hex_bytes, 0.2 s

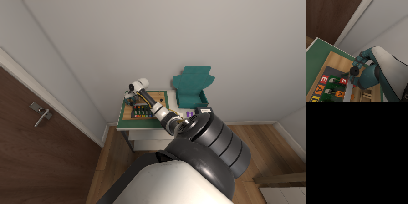R -175 630 523, 1 100 1, -99 1 12, 26, tips 15 26 124, 24 67 125, 6 67 126, -10 41 65, -21 39 59. Base. Head -47 49. Camera 753, 0 76 65, 100 0 0

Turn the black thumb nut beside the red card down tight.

8027FE8047FD7F8331BA4800800800800800800800800800800800800800800800800800800800800
